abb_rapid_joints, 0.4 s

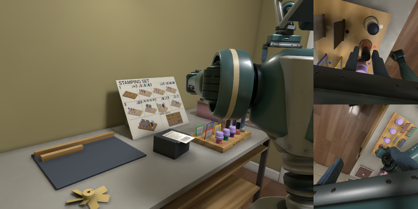R joints 132 22 -100 88 -51 98 -115, 411 -69 379, 0 0 -100, 0 100 0, 110. L joints 82 9 -87 67 -98 88 18, 536 18 77, 0 0 -100, -64 -77 0, 30. Torso joints 362. Base. Camera -521 349 414, 97 8 -24, 9 -99 5
T_ROB_R: MoveAbsJ [132.2,22.4,-100.4,87.9,-51.5,98.0,-115.4], vmax, fine, tool0;
T_ROB_R: g_MoveTo 110.0;
T_ROB_L: MoveAbsJ [82.0,9.4,-86.8,66.8,-98.1,88.4,17.5], vmax, fine, tool0;
T_ROB_L: g_MoveTo 29.8;
Set_torso [362.3];
Set_base [0.0,0.0,0.0];

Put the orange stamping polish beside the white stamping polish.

T_ROB_R: MoveAbsJ [132.2,22.3,-100.5,87.8,-51.5,98.0,-115.4], vmax, fine, tool0;
T_ROB_L: MoveAbsJ [88.0,11.7,-83.6,68.2,-94.1,94.6,16.4], vmax, fine, tool0;
